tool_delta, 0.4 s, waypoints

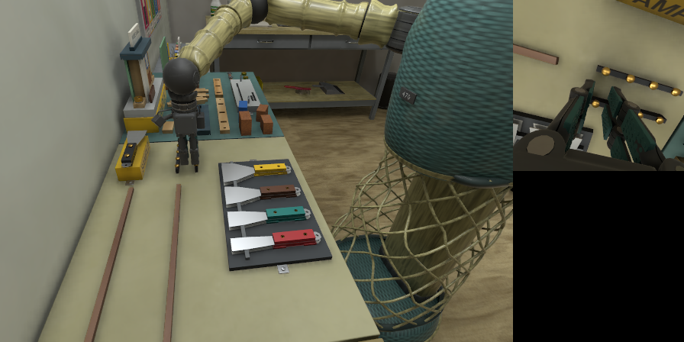R -175 471 714, -1 100 0, -16 0 99, 23. Base. Camera 523, 2 59 81, 100 -4 0

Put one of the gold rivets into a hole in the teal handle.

R499500518500500500496 B500500500
